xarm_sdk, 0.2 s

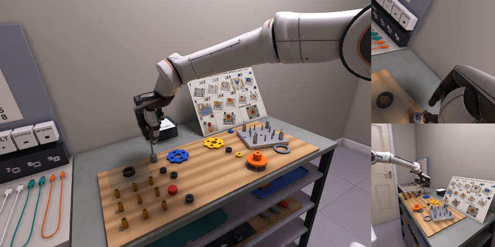R 775 122 916, 6 1 -100, 100 4 6, 6, tips 22 46 176, 23 84 177, 9 62 104, -14 57 93, -31 55 84. Base. Camera 187 414 1257, 71 -56 -42, -65 -76 -8
arm.set_servo_cartesian([775.0, 122.3, 915.7, 176.4, -0.4, 92.3])
arm.set_gripper_position(36)
arm.move_thumb(21.7, 45.8, 175.7)
arm.move_index(22.9, 83.9, 176.9)
arm.move_middle(8.7, 62.0, 104.5)
arm.move_ring(-14.1, 56.8, 93.1)
arm.move_little(-30.6, 55.5, 83.6)
base.move(0.0, 0.0, 0.0)

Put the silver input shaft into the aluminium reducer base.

arm.set_servo_cartesian([777.2, 123.2, 901.1, 176.4, -0.3, 89.7])
arm.set_gripper_position(72)
arm.move_thumb(21.3, 43.0, 176.4)
arm.move_index(21.8, 90.1, 178.3)
arm.move_middle(8.7, 61.5, 105.9)
arm.move_ring(-14.2, 56.9, 94.4)
arm.move_little(-30.4, 55.4, 84.9)
base.move(-0.1, 0.0, 0.0)
